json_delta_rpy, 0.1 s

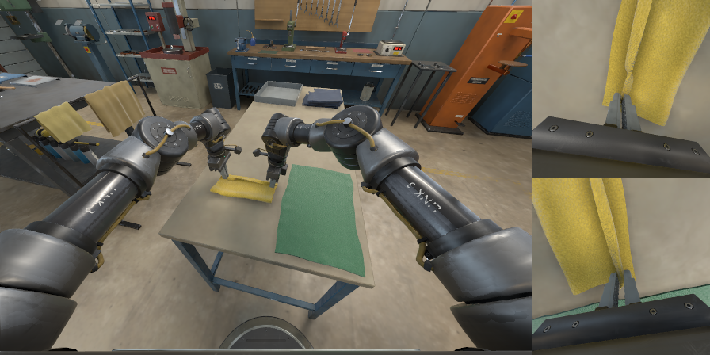R 652 -29 848, 5 8 -100, 97 -24 3, 11. L 701 182 848, 0 -9 -100, -97 23 -2, 5. Base. Head 0 45. Camera 132 0 1404, 71 0 -71, 0 -100 0

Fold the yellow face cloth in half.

{"right": {"position": {"x": 1.8, "y": -0.6, "z": -0.2}, "rotation": {"roll": -0.4, "pitch": -1.2, "yaw": 0.0}, "grip": 0.27}, "left": {"position": {"x": 2.1, "y": -0.4, "z": -0.1}, "rotation": {"roll": -0.4, "pitch": -1.4, "yaw": 0.0}, "grip": 0.26}}
